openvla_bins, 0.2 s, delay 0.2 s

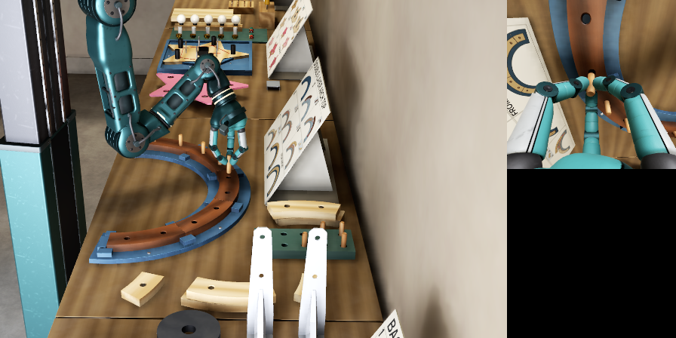R -65 -28 1936, -2 89 45, -81 -27 52, 8, tips 0 -13 152, 9 5 153, -11 6 152. Base. Camera 1788, 2 -89 -45

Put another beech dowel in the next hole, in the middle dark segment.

128 129 129 128 128 128 0 128 128 128 128 128 128 128 128 128 128 128 128
